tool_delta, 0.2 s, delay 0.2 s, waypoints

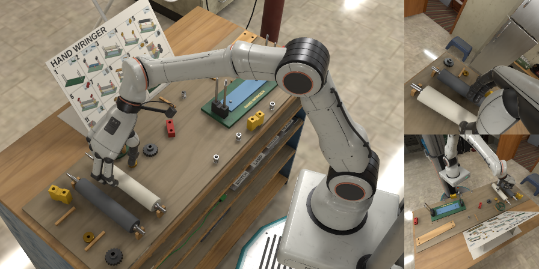R -216 1071 732, 0 100 0, -63 0 -78, 55, tips 21 28 176, 34 105 178, 9 105 178, -14 57 94, -30 56 85. Camera 1172, 1 78 63, 100 -1 0

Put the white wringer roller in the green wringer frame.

R509500538500500501499t500500500r500500500l500500500
